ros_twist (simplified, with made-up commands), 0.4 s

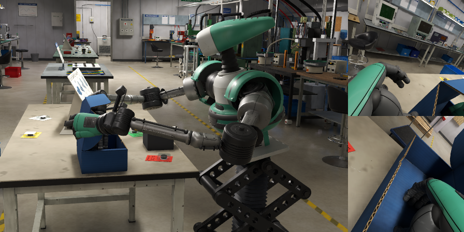R 569 -49 17, 4 0 -100, 1 100 0, 49, tips 15 16 124, 20 81 125, 4 80 125, -13 81 121, -28 83 109. L 640 150 169, 0 -89 -46, -98 10 -19, 54, tips 14 -13 124, 24 -83 125, 6 -83 125, -10 -41 66, -21 -39 59. Base. Camera 706 1524 494, -25 -95 -20, -97 25 3

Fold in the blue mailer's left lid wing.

right_twist: {linear: {x: 0.000, y: 0.000, z: 0.000}, angular: {x: 0.00, y: 0.00, z: 0.00}}
right_gripper: {position: 0.050}
right_thumb: {thumb_x: 0.000, thumb_y: 0.000, thumb_z: 0.000}
right_index: {index_x: 0.000, index_y: 0.000, index_z: 0.000}
right_middle: {middle_x: 0.000, middle_y: 0.000, middle_z: 0.000}
right_ring: {ring_x: 0.000, ring_y: 0.000, ring_z: 0.000}
right_little: {little_x: 0.000, little_y: 0.000, little_z: 0.000}
left_twist: {linear: {x: 0.005, y: -0.106, z: 0.001}, angular: {x: 0.05, y: 0.30, z: 0.01}}
left_gripper: {position: 0.059}
left_thumb: {thumb_x: 0.001, thumb_y: 0.006, thumb_z: 0.002}
left_index: {index_x: 0.000, index_y: 0.000, index_z: 0.000}
left_middle: {middle_x: 0.000, middle_y: 0.000, middle_z: 0.000}
left_ring: {ring_x: 0.000, ring_y: 0.000, ring_z: 0.000}
left_little: {little_x: 0.000, little_y: 0.000, little_z: 0.000}
cmd_vel: {linear: {x: 0.000, y: 0.000}, angular: {z: 0.000}}
